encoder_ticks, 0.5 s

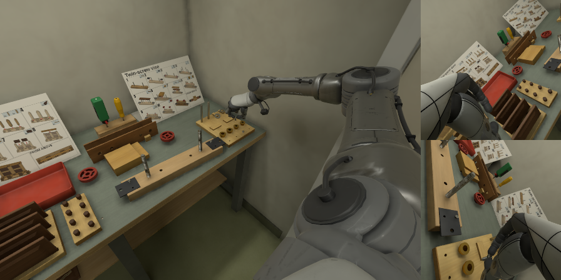R joints 40 86 -57 78 117 -29 -59, 643 -664 944, 27 -23 -94, 79 60 8, 0, tips 18 39 122, 19 61 124, 7 48 74, -11 45 66. L joints 59 78 -50 135 64 -69 55, 575 238 1117, 0 0 -100, -94 34 0, 8, tips 17 -33 123, 18 -68 123, 6 -47 80, -11 -43 71. Torso joints 770. Base. Head -41 40. Camera 119 -57 1478, 58 -50 -65, -65 -76 0
2508,3031,1394,2934,3385,1722,1381,0,18,39,122,19,61,124,7,48,74,-11,45,66,2716,2931,1474,3581,2777,1259,2669,8,17,-33,123,18,-68,123,6,-47,80,-11,-43,71,770,0,0,2048,1585,2505

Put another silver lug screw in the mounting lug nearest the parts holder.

2557,3077,1425,3079,3414,1632,1329,0,18,42,121,19,59,123,7,47,75,-11,44,66,2714,2930,1473,3581,2774,1260,2670,8,17,-33,123,18,-68,123,6,-47,80,-11,-43,71,771,0,0,2048,1586,2505
